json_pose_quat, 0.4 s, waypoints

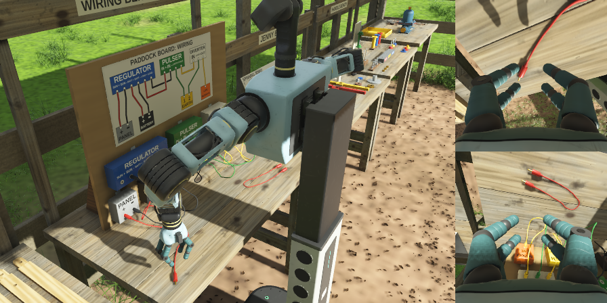R 298 -402 238, 6 2 -100, -18 98 1, 36, tips 19 -26 131, 19 26 131, -19 26 131, -19 -26 131. L 229 363 75, 0 0 -100, -34 -94 0, 36, tips 19 26 131, 19 -26 131, -19 -26 131, -19 26 131. Base. Camera -446 1030 992, 49 -72 -49, -83 -56 -2
{"right": {"position": [0.298, -0.402, 0.238], "rotation": [0.033, -0.088, 0.996, 0.006], "gripper": 0.036, "thumb": [0.019, -0.026, 0.131], "index": [0.019, 0.026, 0.131], "middle": [-0.019, 0.026, 0.131], "ring": [-0.019, -0.026, 0.131]}, "left": {"position": [0.229, 0.363, 0.075], "rotation": [0.001, 0.985, -0.174, -0.001], "gripper": 0.036, "thumb": [0.019, 0.026, 0.131], "index": [0.019, -0.026, 0.131], "middle": [-0.019, -0.026, 0.131], "ring": [-0.019, 0.026, 0.131]}, "base": [0.000, 0.000, 0.000]}

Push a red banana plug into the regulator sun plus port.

{"left": {"position": [0.233, 0.368, 0.069], "rotation": [0.001, 0.975, -0.222, -0.001], "gripper": 0.024, "thumb": [0.019, 0.021, 0.131], "index": [0.019, -0.018, 0.131], "middle": [-0.019, -0.018, 0.131], "ring": [-0.019, 0.018, 0.131]}}
